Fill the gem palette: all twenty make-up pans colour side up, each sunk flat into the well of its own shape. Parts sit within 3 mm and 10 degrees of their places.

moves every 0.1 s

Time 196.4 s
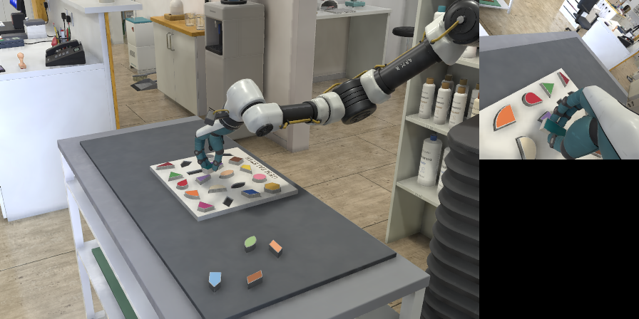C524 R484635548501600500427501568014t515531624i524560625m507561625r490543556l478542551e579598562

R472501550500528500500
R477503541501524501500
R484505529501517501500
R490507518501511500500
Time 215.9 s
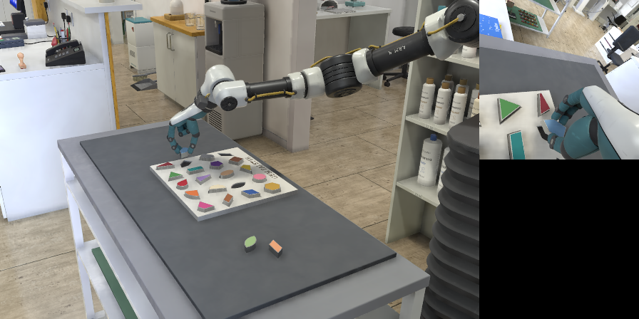C524 R466637576501600499403501526018t515531624i523564625m506564625r490543556l478542551e571583569

R500508507
R502506501
R503502498500500501500
R503499499
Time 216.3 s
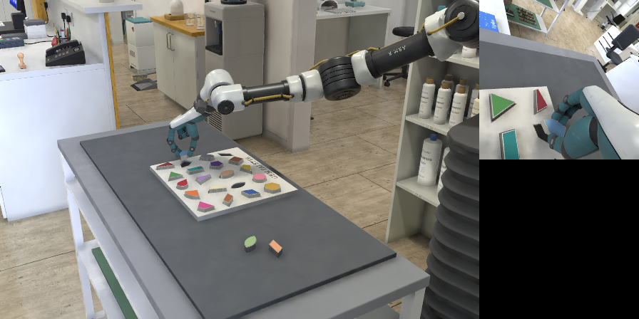C524 R466640578500600500403500526018t515531624i523564625m506564625r490543556l478542551e571584567

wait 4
R502497499
hold
R503497499
hold
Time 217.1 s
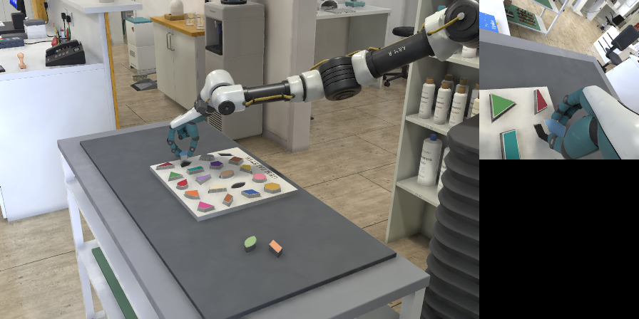C524 R466640578500600500403500526018t515531624i523564625m506564625r490543556l478542551e571584567

hold
hold
R503500499500501500500
R504503499
R504507499500501500500
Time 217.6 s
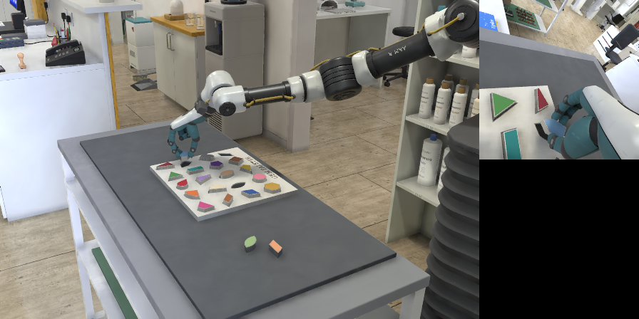C524 R466641578500600500404500527018t515531624i523564625m506564625r490543556l478542551e571584567

R503509500
R502508499
R502505499
R502502499
